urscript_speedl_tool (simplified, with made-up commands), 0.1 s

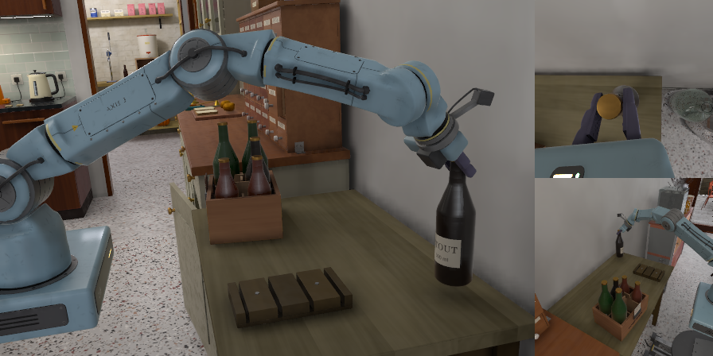R 324 222 772, 63 72 28, 40 0 -91, 27. Base. Camera 467, -2 27 96, 100 6 0

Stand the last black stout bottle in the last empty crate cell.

speedl(in_tool([0.045, -0.159, -0.163, 0.00, 0.00, 0.00]), a=5)
rq_move(250)
set_base([0.000, 0.000, 0.00])
